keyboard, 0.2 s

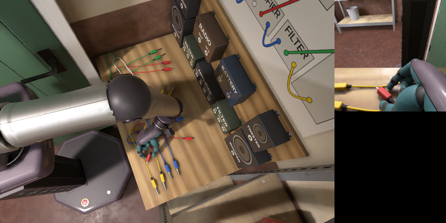R -44 878 93, 9 77 -64, -99 0 -14, 13, tips 16 27 124, 15 67 125, 6 43 67, -10 42 60, -22 40 54. Base. Camera 892, 4 95 30, 100 -4 0

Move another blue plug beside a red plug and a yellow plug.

> r4 x1 thumb -1 1 1 middle 0 0 5 ring 0 -1 2 little 0 0 2
